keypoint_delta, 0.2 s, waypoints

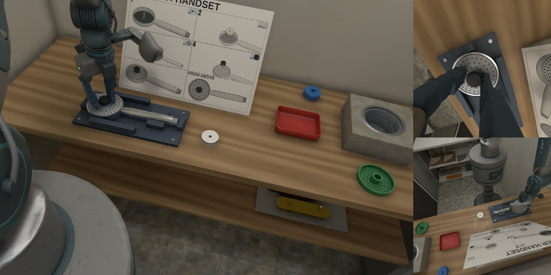R -222 590 661, 0 100 0, 77 0 64, 33. Base. Camera 642, 7 74 67, 100 -9 0

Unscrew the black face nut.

R500500500511500509489500490 B500500500
